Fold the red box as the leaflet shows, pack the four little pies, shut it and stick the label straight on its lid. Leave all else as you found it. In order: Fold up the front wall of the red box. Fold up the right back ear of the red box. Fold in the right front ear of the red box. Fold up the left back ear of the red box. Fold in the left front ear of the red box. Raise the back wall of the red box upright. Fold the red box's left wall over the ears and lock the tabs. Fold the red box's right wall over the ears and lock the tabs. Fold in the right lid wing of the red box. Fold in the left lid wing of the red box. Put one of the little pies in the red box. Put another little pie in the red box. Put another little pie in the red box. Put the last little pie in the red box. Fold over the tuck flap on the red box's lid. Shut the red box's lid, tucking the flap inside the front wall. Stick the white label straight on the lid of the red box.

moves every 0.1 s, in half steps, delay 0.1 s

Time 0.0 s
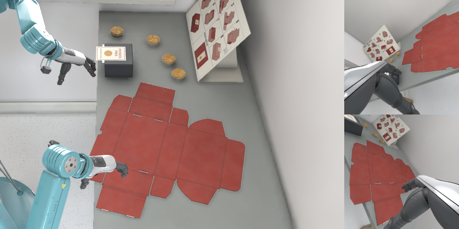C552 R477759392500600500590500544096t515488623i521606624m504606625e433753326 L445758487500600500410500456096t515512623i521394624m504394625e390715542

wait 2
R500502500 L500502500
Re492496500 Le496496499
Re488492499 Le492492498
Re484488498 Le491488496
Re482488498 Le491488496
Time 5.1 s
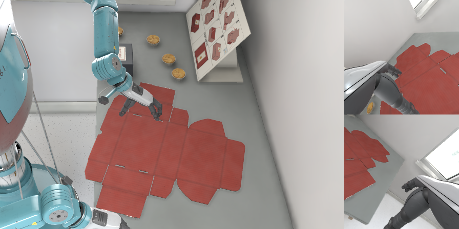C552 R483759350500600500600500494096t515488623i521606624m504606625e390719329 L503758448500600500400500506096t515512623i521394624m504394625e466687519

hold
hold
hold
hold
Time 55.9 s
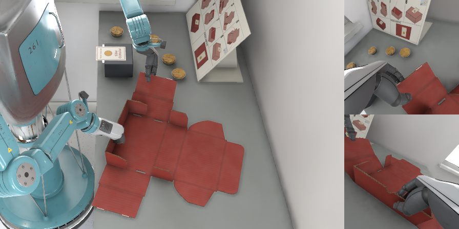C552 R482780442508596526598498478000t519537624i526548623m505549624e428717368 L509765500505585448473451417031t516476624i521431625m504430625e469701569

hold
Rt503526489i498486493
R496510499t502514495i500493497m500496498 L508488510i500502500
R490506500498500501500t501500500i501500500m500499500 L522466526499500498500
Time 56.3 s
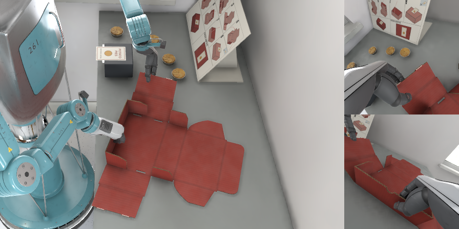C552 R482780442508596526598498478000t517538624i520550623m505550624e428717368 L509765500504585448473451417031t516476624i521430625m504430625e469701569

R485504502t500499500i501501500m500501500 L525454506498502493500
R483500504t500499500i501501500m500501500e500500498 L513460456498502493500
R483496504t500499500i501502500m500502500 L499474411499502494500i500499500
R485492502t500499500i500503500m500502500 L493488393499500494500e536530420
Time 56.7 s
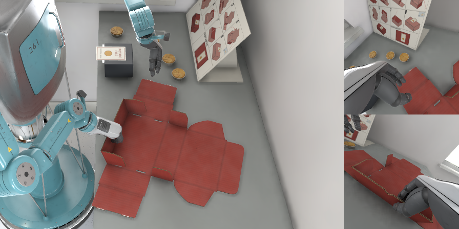C552 R479780443508597525598498478002t517534624i522551624m504552625e428718368 L512756497507584447470451418030t516476624i521432625m504430625e473701565

R487492501t499492500i500510501m500509500 L488502392498500491500e532530413
Rt499487500i500516502m500516500 L485510393498502491500
R493478502506502501500t499483500i500518501m500517500 L485518395498502493500
R488440505514508501500t499483500i500520501m500516500 L487524396498502493500
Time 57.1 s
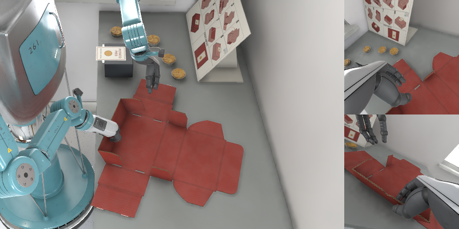C552 R477779443507597525598498478024t516525624i522564625m504564625e427717368 L510757474511583446467452419030t516476624i521431625m504430625e478707546

R496414501520512501500t499482500i500520500m500516501 L484532399498502493500e502526408
R516410492522514501500t499482500i499520500m500518501 L483536401498500493500
R545426476524514502500t500487500i499515500m500518500e509464465 L484546405498500491500e477534410
R569450461524516502500e509460463 L486560416498502491500e465538417
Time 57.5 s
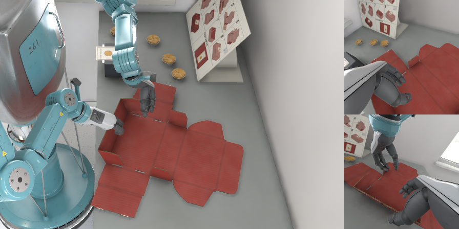C552 R478762443509592538595503470070t515503625i521589626m504586626e427713361 L507763453515582445464452420030t516476624i521431625m504430625e477713527

R584472453526516502500t500498500e504464466 L489576437498502493500e466530438
R588488452529518501500e500472473 L494594468498502493500e464528460
R590496452531518501500 L496588491e462530478
R588504452531520501500 L498558501499500496500e469524490
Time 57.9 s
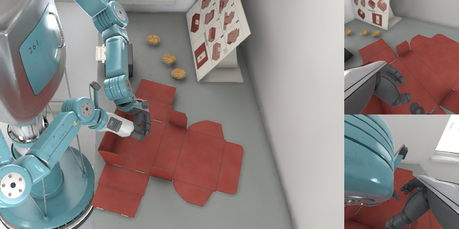C552 R495756434514583554591511460081t515499625i521595626m504594625e427706356 L505780441518581444460453421030t516476624i521431625m504430625e469720517

R586508453531520501500 L499534504e481514495
R581512456531520501500 L501524502e489508495
R576514459531520501500 L500522500
R569520461531520501500 L497518497m499495503
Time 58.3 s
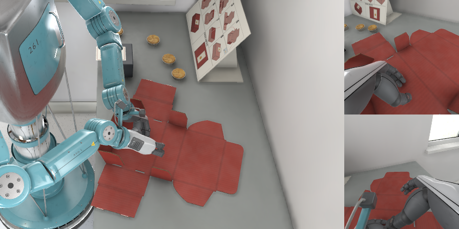C552 R513757425521569569584522451081t515499625i521595626m504594625e429705356 L505786442520580444460454421028t516476624i521431625m505436623e466721516

R560526465531520501500 Lm499492504
R550532471531520501500 Lm499491504
R538536480531520501500 Lm499489505
R522540487531520501500 Lm498488505
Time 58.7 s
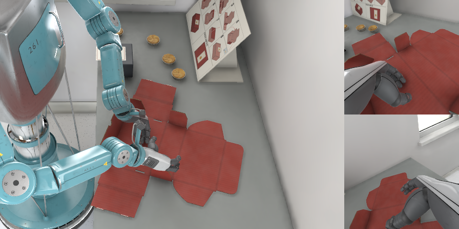C552 R525762419531553579577535447081t515499625i521595626m504594625e431709360 L505786442520581444460455420027t516476624i521431625m505437622e466721516

R510534492522516501500 Lm498487505
R503520497510508500500 Lm498486506
Lm498485506
Lm498484506
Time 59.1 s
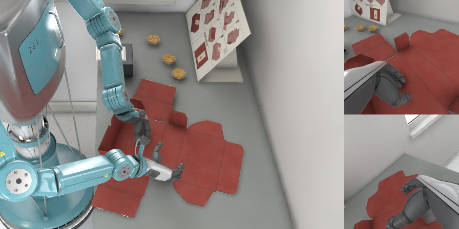C552 R527767418538542582572542445081t515499625i521595626m504594625e430712363 L505786442520581444460455420028t516476624i521431625m504436623e466721516

R502500500500500500500 L497518497m498484506
Lm498483506
Lm498482506
R498518500 Lm498481506
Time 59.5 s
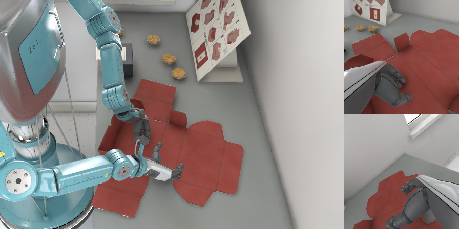C552 R527767418538542582572542445081t515499625i521595626m504594625e430712363 L505786442520581444460455420028t516476624i521431625m504435624e466721516

R492546500 Lm498480506
R481548503502500500500 Lm498479506
R470520505507500498500 Lm498478506
R466488506512500495500
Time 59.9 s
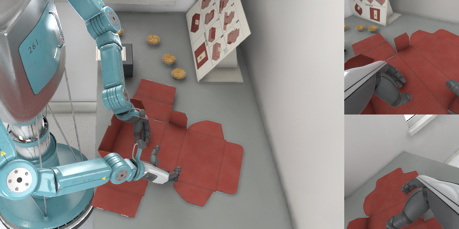C552 R525773419538542583572543445081t515499625i521595626m504594625e428715366 L505786442520581444460455420028t516476624i521431625m504435624e466721516

R464470505516500492500 Lm498477506
R461468507521500491500 Lm498476506
R457470506525500492500
R453476507522500487500m498495501 Lm498475506
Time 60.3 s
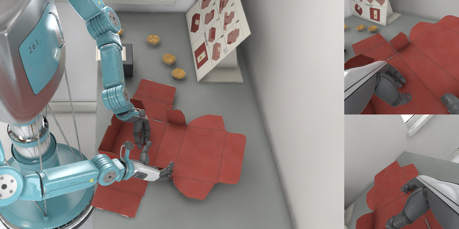C552 R517767420540528587575544451083t515499625i521595626m506599625e417717362 L505785442520581444460455420029t516476624i521431625m504434624e467721516

R449486508517498480500m497494501
R441498512509496473500m497493501 Lm498474505
R439510512498496473500m496494500
R439518514495496472500m496494500 Lm499474505
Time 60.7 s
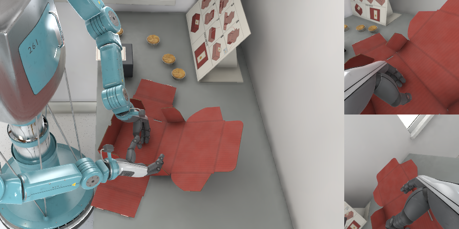C552 R507763422541514590583534456082t515499625i521595626m506596626e404722364 L505785442520581444460455420029t516476624i521431625m504433625e467721516

R441524514492496473500
R441532512492498475500m496496500 Lm499474505
R445538513492498473500m496498500e455526542 Lm498474505
R458536510495498480500e469520536 Lm498473505
